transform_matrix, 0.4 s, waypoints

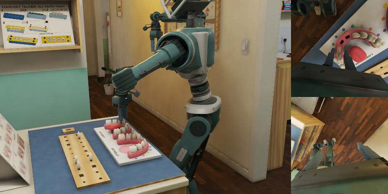R 335 -345 1165, 0 0 -100, 0 -100 0, 110. L 322 232 868, 1 -1 -100, 22 97 -1, 29. Base. Camera -327 1579 1371, 35 -90 -26, -93 -36 -2
right matrix: 1.000 0.000 0.000 0.335 0.000 -1.000 0.000 -0.345 0.000 0.000 -1.000 1.165; gripper: 0.110
left matrix: -0.975 0.222 0.006 0.322 0.222 0.975 -0.012 0.232 -0.009 -0.010 -1.000 0.868; gripper: 0.029
base: 0.000 0.000 0.000

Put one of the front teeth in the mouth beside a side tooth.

left matrix: -0.826 0.563 0.007 0.420 0.563 0.826 -0.006 0.344 -0.009 -0.002 -1.000 0.880
